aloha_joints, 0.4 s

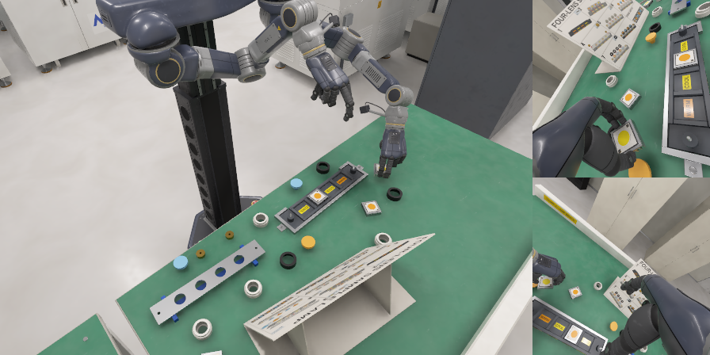R joints -85 72 46 96 -73 -97 3, 420 83 377, 0 0 -100, 100 0 0, 96, tips 15 -12 123, 23 106 124, 6 106 125, -10 41 66, -21 39 59. L joints 66 62 -95 75 92 -52 -52, 514 282 79, 0 0 -100, -62 79 0, 45, tips 15 -17 124, 23 -77 125, 6 -77 125, -10 -43 56, -22 -42 51. Torso joints 659. Base. Camera 891 -544 906, -53 45 -72, 66 75 -3
[1.154, 1.076, -1.654, 1.304, 1.610, -0.913, -0.907, 0.46, 0.015, -0.017, 0.124, 0.023, -0.077, 0.125, 0.006, -0.077, 0.125, -0.010, -0.043, 0.056, -0.022, -0.042, 0.051, -1.478, 1.255, 0.798, 1.679, -1.274, -1.692, 0.046, 1.00, 0.015, -0.012, 0.123, 0.023, 0.106, 0.124, 0.006, 0.106, 0.125, -0.010, 0.041, 0.066, -0.021, 0.039, 0.059, 0.659, 0.000, 0.000, 0.000]

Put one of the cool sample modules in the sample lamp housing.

[1.248, 1.048, -1.829, 1.630, 1.114, -0.739, -0.155, 0.31, 0.017, -0.039, 0.120, 0.022, -0.065, 0.123, 0.005, -0.065, 0.122, -0.011, -0.043, 0.056, -0.022, -0.042, 0.051, -1.477, 1.255, 0.798, 1.678, -1.274, -1.692, 0.047, 1.00, 0.015, -0.012, 0.123, 0.023, 0.106, 0.124, 0.005, 0.106, 0.125, -0.010, 0.041, 0.066, -0.020, 0.038, 0.060, 0.659, 0.000, 0.000, 0.000]
